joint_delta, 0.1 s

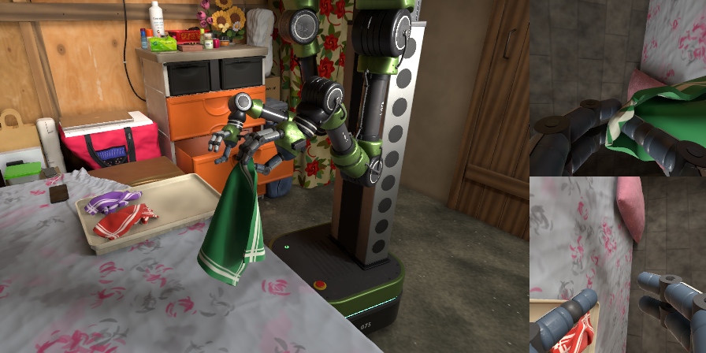R joints 6 -21 135 23 -91 -43, 448 -114 742, 71 64 -31, 23 20 95, 36, tips 0 -27 145, 12 26 147, -12 26 147. L joints 23 -2 146 10 -107 -9, 518 352 902, 97 14 -21, -21 -3 -98, 0, tips 0 8 143, 12 -5 146, -12 -4 147. Torso joints 399. Base. Camera 777 1027 1192, -37 -83 -41, -91 41 0

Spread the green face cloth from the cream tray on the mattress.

R502500499502500498499t500501500i500500500m500500500 L497500501497500502500t500476486i500522488m500522487 B496530546
